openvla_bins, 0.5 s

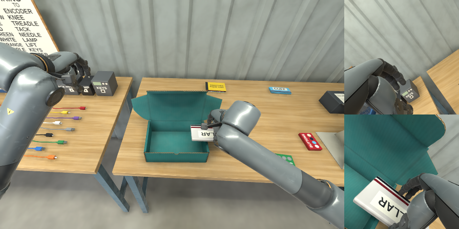R 161 65 620, 0 69 72, 1 -72 69, 67, tips 16 7 124, 27 89 125, 6 92 125, -16 83 121. L -286 -110 512, -1 37 93, 0 93 -37, 42, tips 16 -18 123, 26 -76 125, 6 -76 125, -15 -76 121. Base. Head 0 46. Camera 627, 0 -69 -72

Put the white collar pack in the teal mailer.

38 126 138 128 128 128 139 128 128 128 128 128 128 128 128 128 128 128 128 128 128 128 128 128 128 112 128 128 128 128 128 128 128 128 128 128 128 128 128 128 128 128 128
